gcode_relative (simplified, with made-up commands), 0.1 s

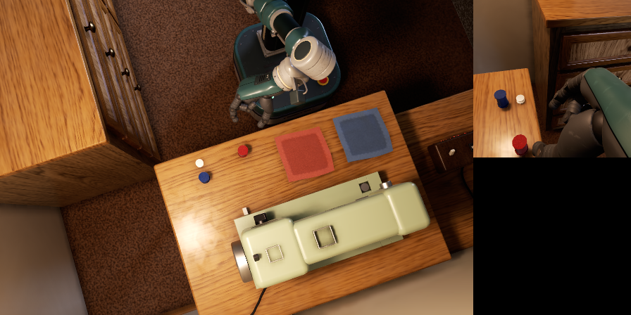R 338 -296 156, 46 -30 -84, -51 -86 3, 29, tips 15 16 124, 15 77 125, 6 44 75, -10 40 66, -22 39 59. Camera 552 -387 1120, -14 4 -99, 32 95 -1

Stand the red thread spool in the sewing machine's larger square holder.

G91 G1 X1.4 Y1.9 Z-13.4 A0.0 B0.0 C0.0 S29.2
